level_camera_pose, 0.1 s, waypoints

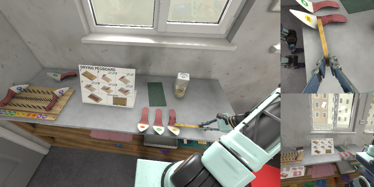R 408 721 336, -50 83 25, 10 -23 97, 13. Base. Head 6 49. Camera 758, 0 75 66, 100 0 0
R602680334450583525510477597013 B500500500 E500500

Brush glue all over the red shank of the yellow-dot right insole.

R594680335449583525510477597009 E499500
